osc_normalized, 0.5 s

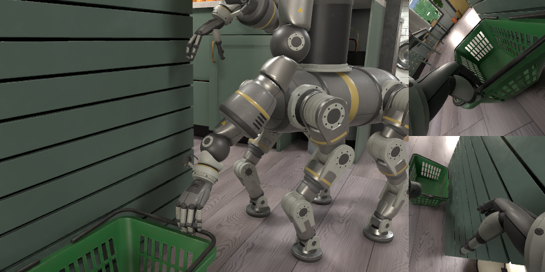R 431 -14 626, 0 0 -100, 100 0 0, 81, tips 13 -10 103, 18 89 104, 3 90 105, -11 90 102, -24 88 86. L 596 277 250, 5 4 -100, -79 -61 -7, 8, tips 13 -26 105, 18 -46 105, 3 -46 105, -11 -50 102, -23 -44 92. Camera 835 998 677, -35 -90 -26, -93 36 0

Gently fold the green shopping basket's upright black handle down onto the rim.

[0.000, 0.000, 0.000, 0.000, 0.000, 0.000, -1.00, 0.000, 0.000, 0.000, 0.000, 0.000, 0.000, 0.000, 0.000, 0.000, 0.000, 0.000, 0.000, 0.000, 0.000, 0.000, 0.054, 0.041, 0.508, 0.000, 0.000, 0.000, -0.09, -0.001, 0.094, -0.005, 0.000, -0.123, 0.000, 0.000, -0.125, -0.002, 0.000, -0.108, 0.000, -0.002, -0.139, 0.001]
